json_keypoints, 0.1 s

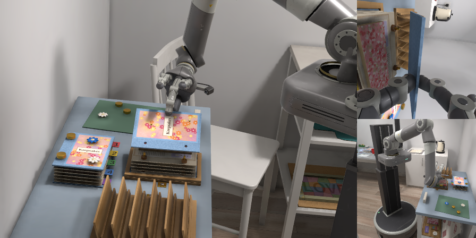R 439 258 150, -40 88 -26, -16 21 96, 0, tips 0 -12 175, 30 107 171, 0 8 177, -30 95 176. Base. Camera -428 1441 866, 51 -73 -45, -79 -60 7
{"arm": {"points": [487.6, 152.9, 181.7, 440.9, 256.0, 140.5, 437.6, 260.2, 159.7], "thumb": [0.0, -11.9, 174.6], "index": [30.3, 107.5, 170.7], "middle": [0.0, 8.1, 177.4], "ring": [-30.3, 95.1, 175.5]}, "base": [0.0, 0.0, 0.000]}

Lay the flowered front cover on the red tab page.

{"arm": {"points": [486.9, 153.8, 177.9, 440.3, 256.7, 136.3, 436.9, 261.0, 155.5], "thumb": [0.0, 13.0, 160.5], "index": [30.3, 108.1, 169.7], "middle": [0.0, -31.9, 150.8], "ring": [-30.3, 95.2, 175.5]}, "base": [0.2, 0.0, 0.000]}
